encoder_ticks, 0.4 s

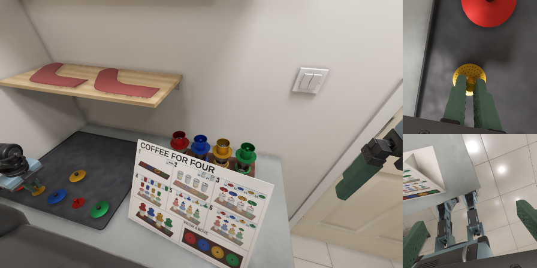R joints 129 50 -77 128 -58 104 -88, 300 -198 414, 0 0 -100, -14 -99 0, 110. L joints 63 83 -80 60 -89 56 70, 316 760 33, 0 17 -98, 100 1 0, 11. Torso joints 487. Base. Head 15 40. Camera 136 22 619, 74 20 -64, 26 -97 0
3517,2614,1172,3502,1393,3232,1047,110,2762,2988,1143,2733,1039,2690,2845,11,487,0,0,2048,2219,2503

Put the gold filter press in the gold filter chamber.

3517,2615,1172,3502,1393,3232,1047,110,2778,3002,1154,2760,1022,2714,2850,0,487,0,0,2048,2217,2503
